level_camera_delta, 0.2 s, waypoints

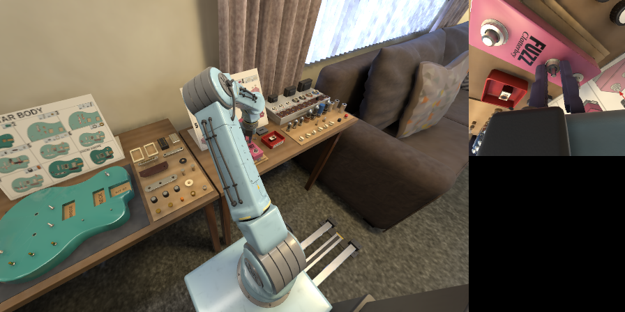R 68 581 643, -1 100 -1, -99 -1 16, 15. Camera 1447, 0 73 68, 100 0 0

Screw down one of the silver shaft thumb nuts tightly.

R502500500500500500508
